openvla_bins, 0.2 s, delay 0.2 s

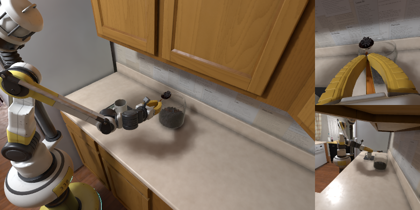R 6 -10 1024, 50 -30 81, 85 34 -40, 1. Camera 859, 2 -77 -64

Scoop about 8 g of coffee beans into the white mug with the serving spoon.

98 130 130 124 113 116 0
